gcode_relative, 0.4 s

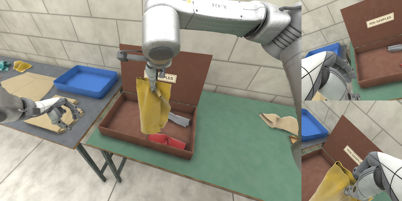R 519 -68 1213, 0 0 -100, 98 -18 0, 0, tips 17 41 135, 25 54 136, 9 53 136, -11 46 60. L 489 254 1094, -5 -26 -97, -99 17 0, 34, tips 14 -25 134, 26 -76 135, 7 -76 135, -11 -43 71. Base. Camera 134 -12 1510, 72 -9 -69, -12 -99 0

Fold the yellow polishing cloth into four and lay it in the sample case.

T1 G91 G1 X0.2 Y1.0 Z0.0
T2 G91 G1 X0.2 Y0.9 Z-0.3 A0.0 B0.0 C0.0 S34.5
M100 (base) 0.1 0.0 0.0
